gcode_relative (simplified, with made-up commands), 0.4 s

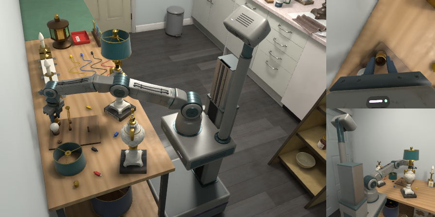R 729 -329 64, 10 -12 -99, -78 -62 0, 31. Base. Camera 708 940 1204, -34 -66 -67, -91 41 5

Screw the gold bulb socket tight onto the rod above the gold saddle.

G91 G1 X1.1 Y0.2 Z19.1 A0.0 B0.0 C0.5 S25.1
